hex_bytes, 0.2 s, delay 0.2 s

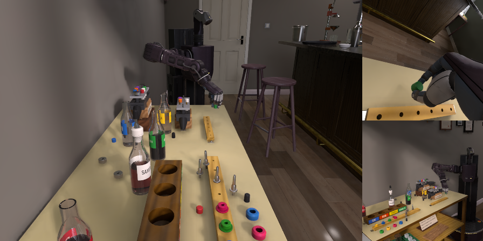R 158 353 1138, 0 100 0, 85 0 -53, 6, tips 13 26 104, 13 52 105, 6 37 57, -8 35 50, -18 34 46. Base. Camera 1245, 0 35 94, 100 1 0

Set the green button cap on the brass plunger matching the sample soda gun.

7FD7FD800800800800FFF800800800800800800800800800800800800800800800736695859
